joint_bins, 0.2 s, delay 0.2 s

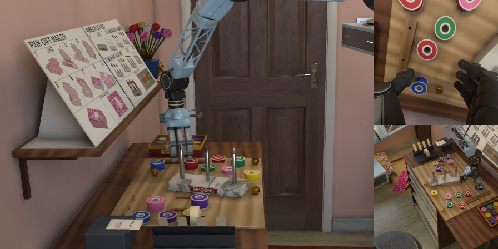R joints -6 79 -32 81 -121 -40 29, 769 -179 86, 0 3 -100, -13 99 3, 100, tips 0 -63 176, 30 61 178, 0 60 178, -30 60 178. Torso joints 859. Camera 799 1703 680, -3 -97 -25, -100 5 -4

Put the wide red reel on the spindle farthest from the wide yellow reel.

126 129 123 134 141 127 163 168 128 128 128 128 128 128 128 128 128 128 128 128 128
